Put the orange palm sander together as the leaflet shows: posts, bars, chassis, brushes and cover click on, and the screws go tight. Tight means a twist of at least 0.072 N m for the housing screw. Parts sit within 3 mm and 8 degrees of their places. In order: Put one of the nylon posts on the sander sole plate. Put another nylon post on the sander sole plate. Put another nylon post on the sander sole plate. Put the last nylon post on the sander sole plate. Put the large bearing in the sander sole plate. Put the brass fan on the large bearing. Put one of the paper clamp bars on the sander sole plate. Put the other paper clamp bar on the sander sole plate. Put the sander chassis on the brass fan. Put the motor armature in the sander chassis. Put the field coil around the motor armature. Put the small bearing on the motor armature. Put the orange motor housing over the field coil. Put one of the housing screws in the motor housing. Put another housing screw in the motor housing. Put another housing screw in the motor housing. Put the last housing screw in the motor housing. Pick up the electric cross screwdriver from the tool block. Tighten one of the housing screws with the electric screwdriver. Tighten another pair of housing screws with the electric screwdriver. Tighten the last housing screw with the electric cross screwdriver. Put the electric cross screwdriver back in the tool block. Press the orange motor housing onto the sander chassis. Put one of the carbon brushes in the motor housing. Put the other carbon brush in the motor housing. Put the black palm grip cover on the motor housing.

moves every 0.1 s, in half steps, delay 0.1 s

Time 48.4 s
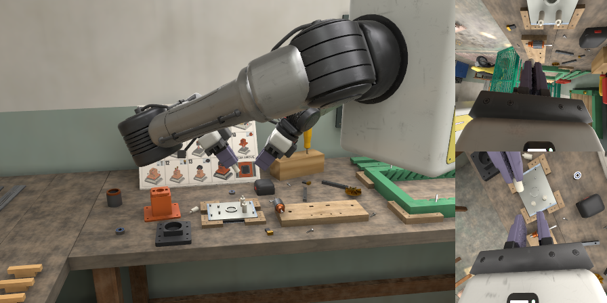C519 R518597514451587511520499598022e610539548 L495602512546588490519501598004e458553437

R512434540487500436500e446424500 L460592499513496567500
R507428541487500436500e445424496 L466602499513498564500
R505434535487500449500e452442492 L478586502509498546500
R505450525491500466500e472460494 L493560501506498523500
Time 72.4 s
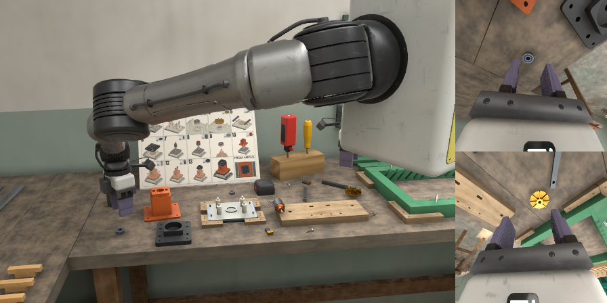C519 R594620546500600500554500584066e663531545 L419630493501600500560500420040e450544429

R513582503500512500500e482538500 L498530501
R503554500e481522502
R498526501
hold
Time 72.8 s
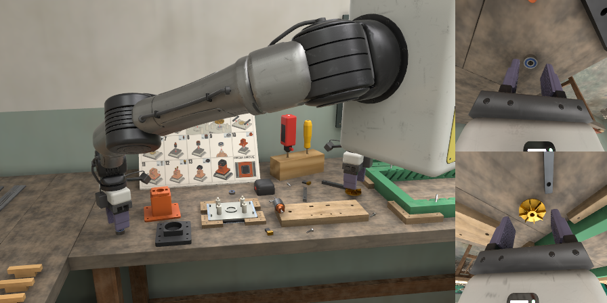C519 R595633546500600500559500581066e660537545 L419634493500600500560500420040e452547431

hold
R500498500500502500500
hold
R500500500500500500500
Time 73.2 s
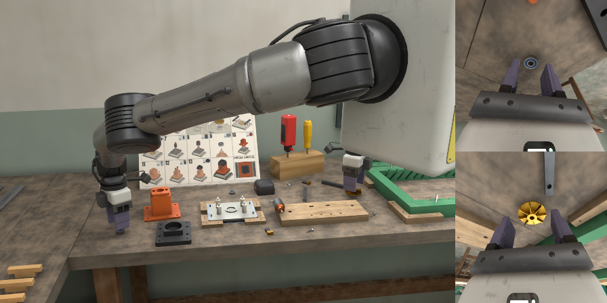C519 R595633546500600500560500580066e660537545 L419634494500600500560500420040e452547431

L501502502
L501512502502498499500
L501522502
L503524500
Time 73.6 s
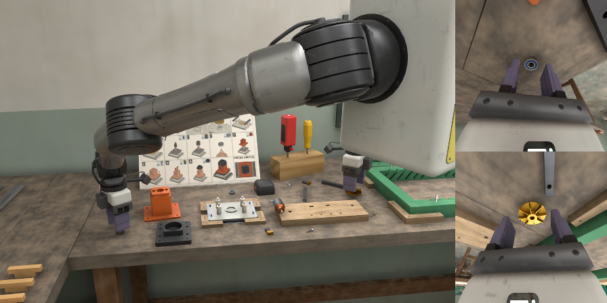C519 R595633546500600500559500581066e660537545 L419636494500600501561500420040e453549431

L503522500
L500514500
L498506501500500500460
L500502500
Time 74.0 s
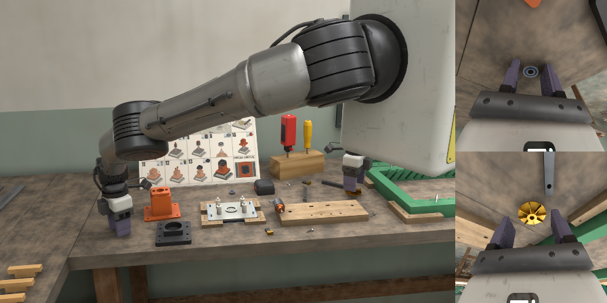C519 R595633546500600500559500581066e660537545 L419640494500600501560500420040e455552433

hold
hold
hold
hold
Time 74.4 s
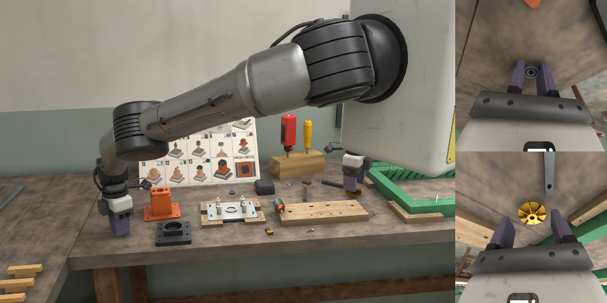C519 R595633546500600500559500581066e660537545 L420640494500600501560500420025e455552433

L500496500
L500478500
L504458502500498500500
L529442510500492500500e471448480
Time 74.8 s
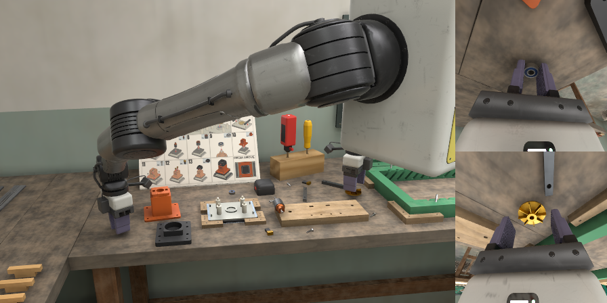C519 R596633546500600500559500581066e660537545 L420635494500600501561500421025e452548431

L562438519500488500500
L591446526499484498500
L608460531499480498500
L616472535499480498500e502474519
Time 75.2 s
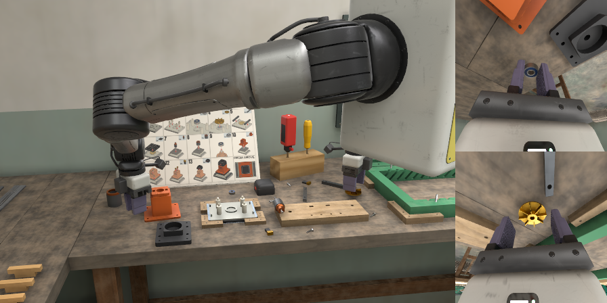C519 R595633546500600500559500581066e660537545 L441623500500600500571500430025e448538428

L619478535500480500500e508478529
L617484536500478500500e515488537
L616492535499478498500e521496542
L619498535499480498500e529504551
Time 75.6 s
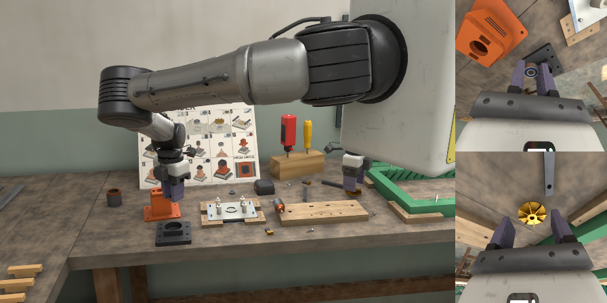C519 R595633546500600500559500581066e660537545 L466620508500600500581500442025e451535436

L619504535500480500500e534506555
L617512533500480500500
L611520531500480500500
L591534526499482498500
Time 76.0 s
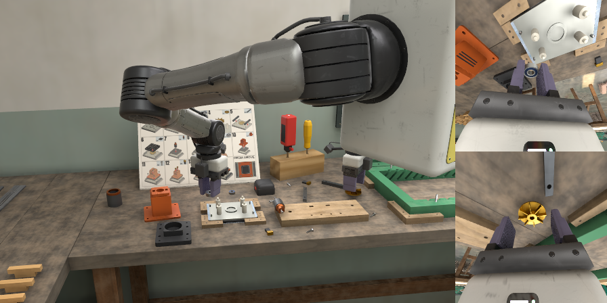C519 R596633546500600500559500581066e660537545 L490623515500600500589500454025e459538448

L563544521502486499500
L533544509
L510536502500498500500
L500522500e509508505
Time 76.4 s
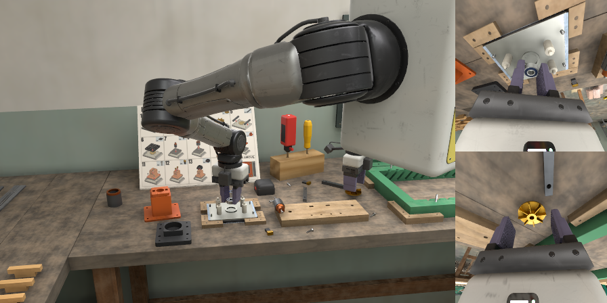C519 R595633546500600500559500581066e660537545 L496632517500600500591500459025e466545453

L498512501
hold
hold
hold
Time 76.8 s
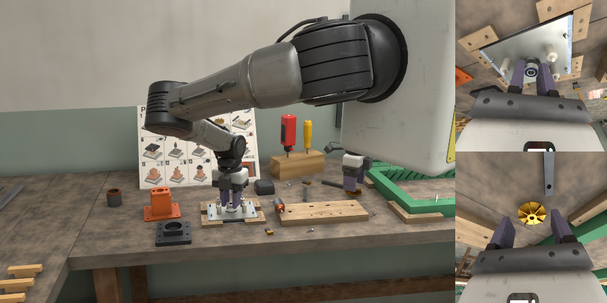C519 R595633546500600500559500581066e660537545 L496633517500600500591500459025e467546453

L500504500491500489500
L503508500484500480500
L503510500487500484500
L501510502
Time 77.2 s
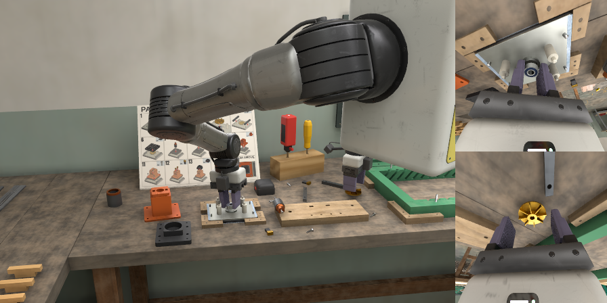C519 R595633546500600500559500581066e660537545 L497635517510599492590487459025e468549454

L497508503
L494504505
L494502502504500505500
L496504501509500511500
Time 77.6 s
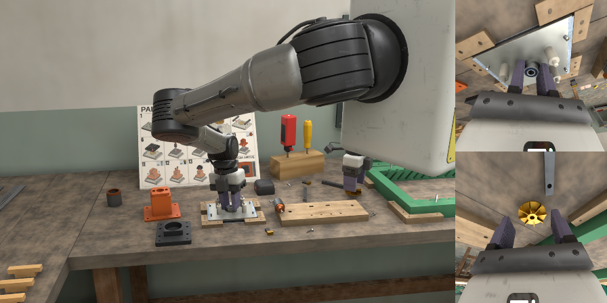C519 R596633546500600500559500581066e660537545 L496636518509599492590488459025e469549454

L496504501511500514500
L497508500513500516500
L499516496
L501524492
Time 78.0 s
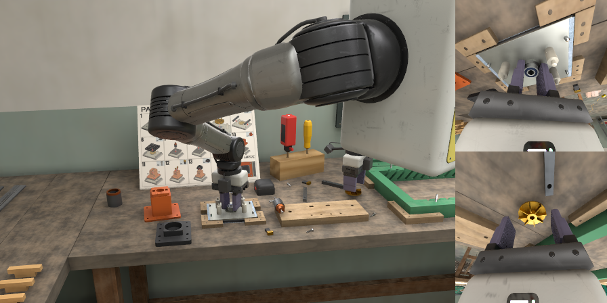C519 R595633546500600500559500581066e660537545 L496635518501600499591499459025e468548454

L501530489500500503500
L501536486e507514502
hold
hold
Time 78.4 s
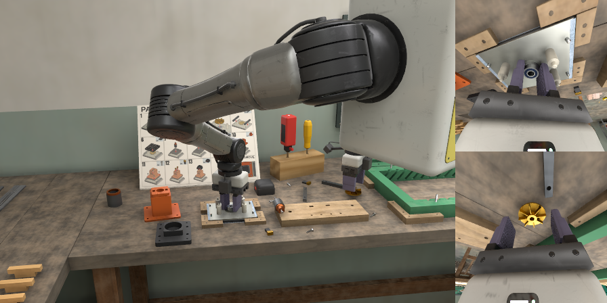C519 R595633547500600500559500581066e660537545 L496636518501600500591499459025e468548454

L500520490
L501508494
L501506494
hold
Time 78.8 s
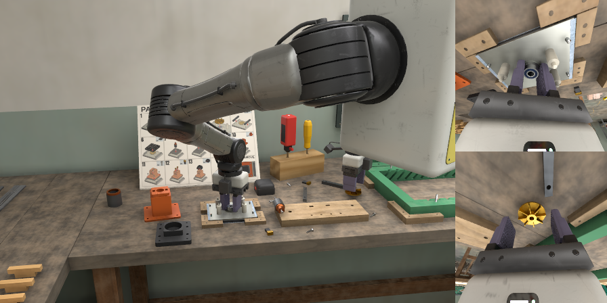C519 R595633546500600500559500581066e661537545 L496636518500600500591499459025e468548454

hold
hold
L499506496500500500510
L499506496500500500507
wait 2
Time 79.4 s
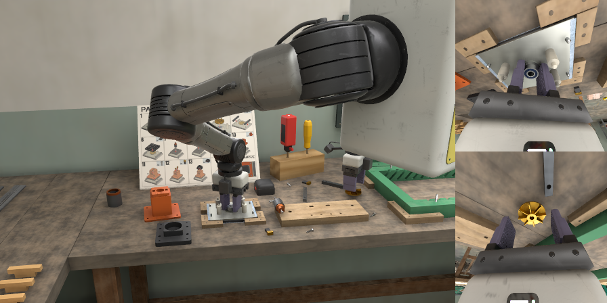C519 R596633546500600500559500581066e661537545 L497636517501600500591499459035e468547454

L493504498
L496492498
L496480498
L497480503
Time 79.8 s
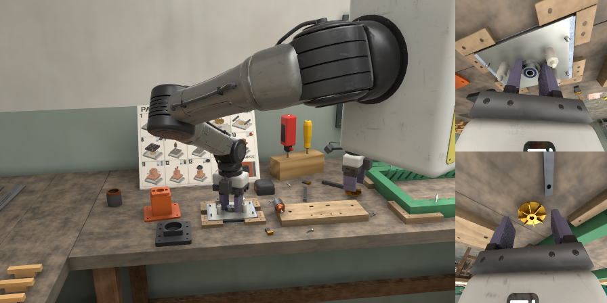C519 R595633546500600500559500581066e661537545 L497635517501600500591499459032e467546454

L498492504501500502477
hold
hold
hold
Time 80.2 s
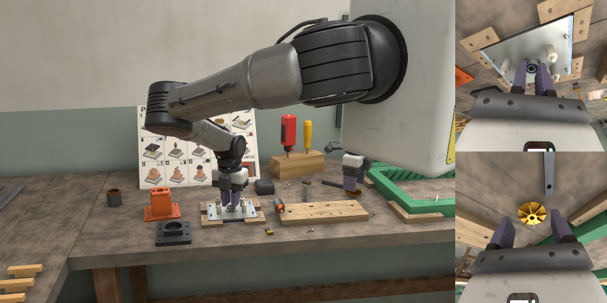C519 R596633546500600500559500581066e661537545 L496633518500600500591500459010e467546454

hold
L500504500
L502510499
L501520494499500498500
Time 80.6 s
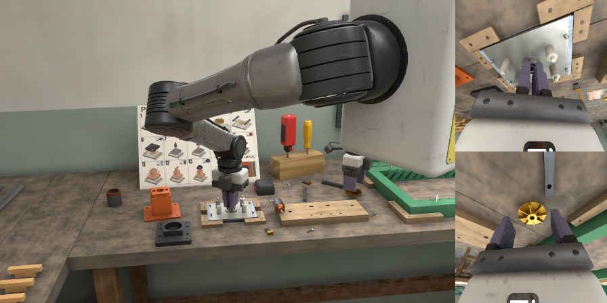C519 R595633546500600500559500581066e661537545 L496634518500600500591500459008e467546454

L502530490497500500500
L503540487
L503548485497500500500
L503550482
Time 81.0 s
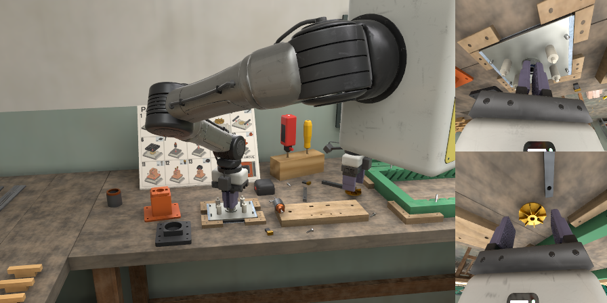C519 R595633547500600500559500581066e660537545 L496634518501600499591499459008e467547454

L503548485
L502530490503500503500e507508505
L502514496
L502504499
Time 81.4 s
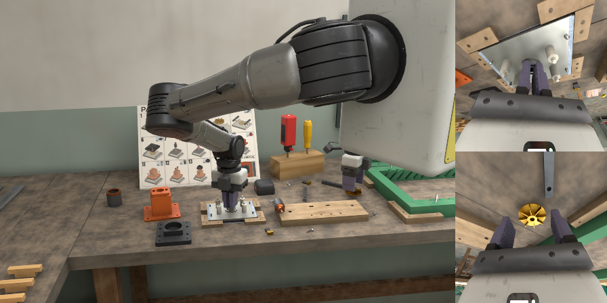C519 R595633546500600500559500581066e660538545 L496634518501600498591498459008e467546454

L500498500504500502500
hold
L500498500
hold
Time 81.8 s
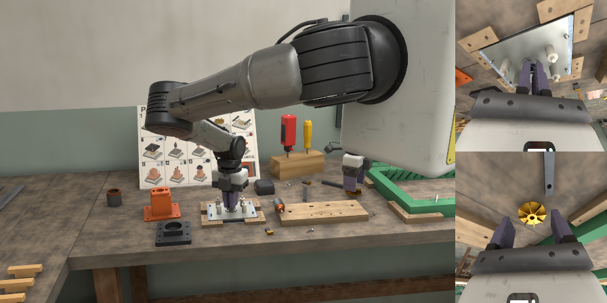C519 R595633546500600500559500581066e661537545 L496634518500600500591500459008e467546454

hold
L500498500500518500523
L500496500500536500500
L500496500500548500500
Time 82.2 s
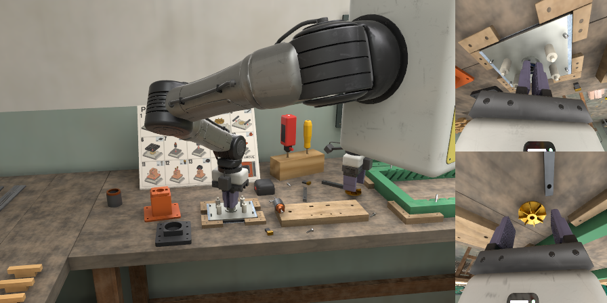C519 R595633546500600500559500581066e661537545 L496633518500600500585500447008e466545454

L500500500500552500500
L500502500500534500500
L500502500500512500500
L500508500
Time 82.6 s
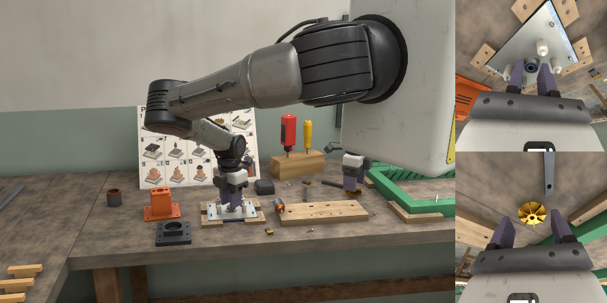C519 R595633546500600500559500581066e661537545 L496633518500600500569500428031e466545454

L500514500
L500514500
L500510500
L500506503
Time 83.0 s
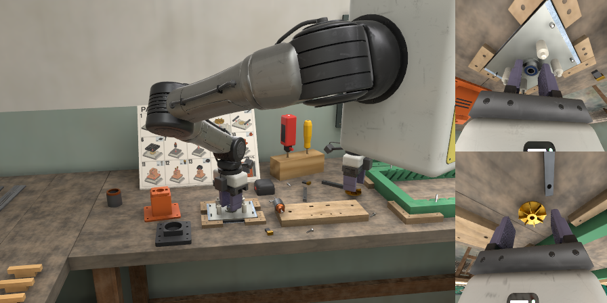C519 R596633546500600500559500581066e661537545 L496635518500600500569500428031e467547454

L498502504
L498500504
L497500503
hold
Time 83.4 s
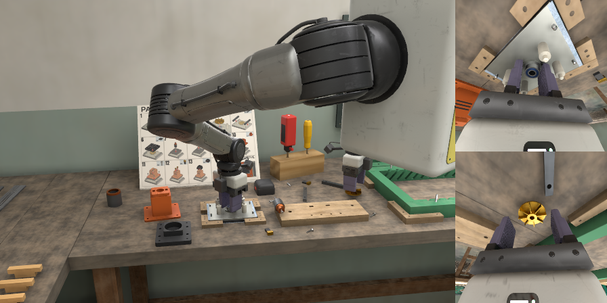C519 R595633546500600500559500581066e661537545 L496636518500600500569500428031e468547454

hold
L502500499
L502500496e500494503
hold
hold
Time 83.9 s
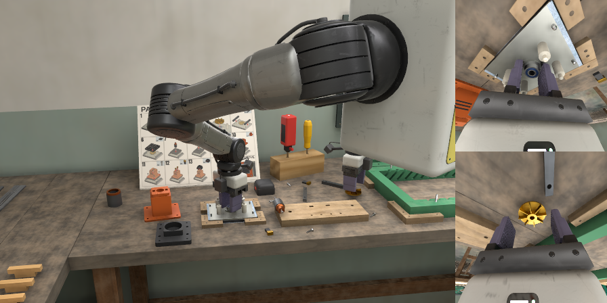C519 R595633546500600500559500581066e660537545 L496636518500600500569500428031e468546454

hold
L502498499
L502496499500500500469
hold
hold
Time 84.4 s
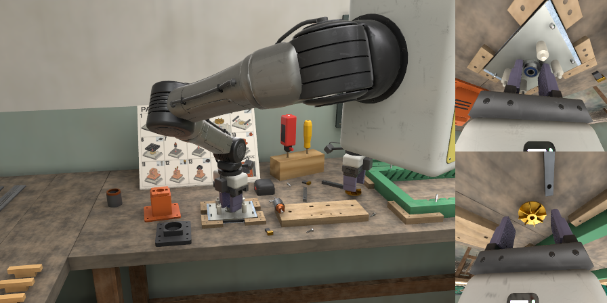C519 R595633546500600500559500581066e660537545 L496635518500600500569500428031e467546454

hold
hold
hold
hold
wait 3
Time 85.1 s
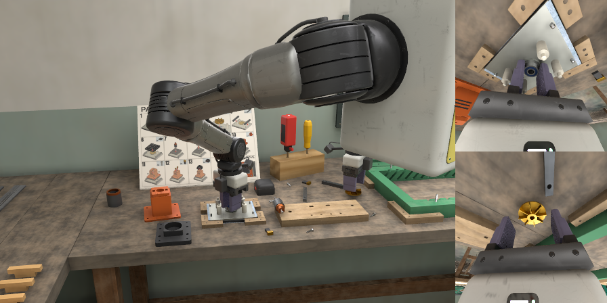C519 R595633546500600500559500581066e660537545 L496635518500600500569500428024e467546454

hold
L500498500
L500496500
L500494500
L500492500
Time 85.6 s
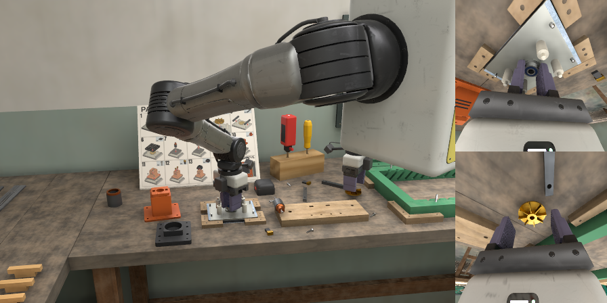C519 R596633546500600500559500581066e660537545 L496635517500600500569500428024e467546454

hold
hold
hold
L500502500
L498504501
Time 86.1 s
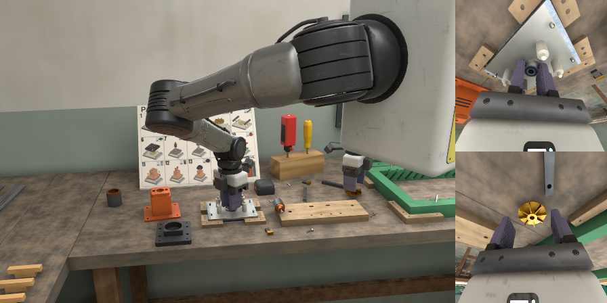C519 R595633546500600500559500581066e660537545 L496635517500600500569500428024e467545454

L498504501
L498502501
L497502505501500502500
L495502507504498505500
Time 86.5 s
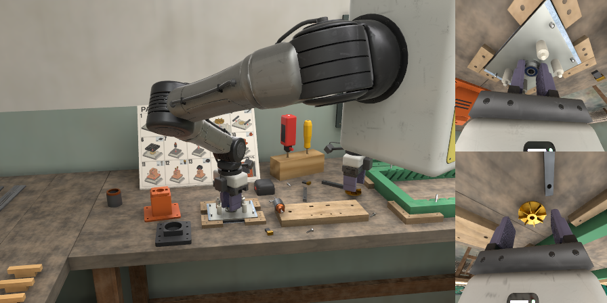C519 R595633546500600500559500581066e660537545 L496635518500600500569500428024e468546454

L495502507505484506500
L495502507505474506500
L495502504504494505500
L495502504503520503500
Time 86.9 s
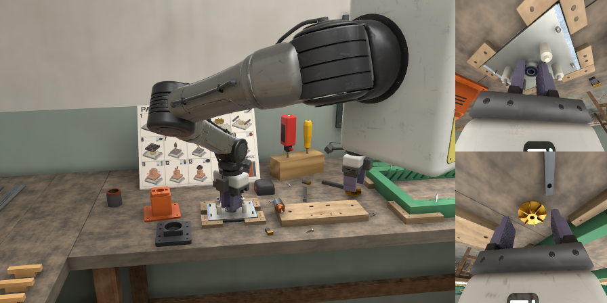C519 R596633546500600500559500581066e660537545 L496635518497600502575504434023e468546455

L495500504503534500500
L495500504503532500500e497494500
L495500504501508502500
L497500503501482502500
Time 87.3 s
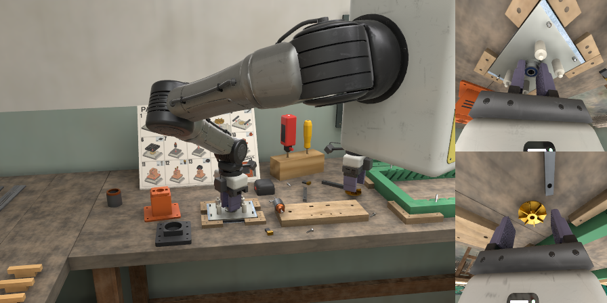C519 R596633546500600500559500581066e660537545 L496636518498600503563504422023e467545455

L497500500501480502500
L499500498
hold
hold
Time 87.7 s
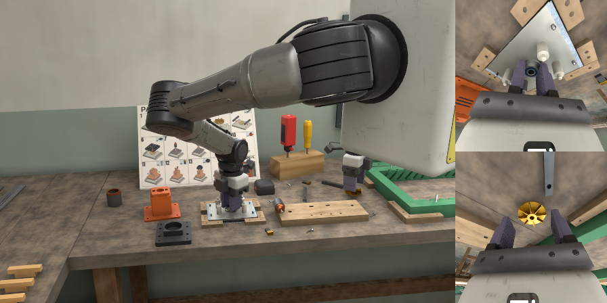C519 R595633546500600500559500581066e660537545 L496636518497600504569505428023e467546454

L499502498
hold
L499504498
L499506498
L499510496
L501516494498500501500
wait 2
L499510496
L500506497
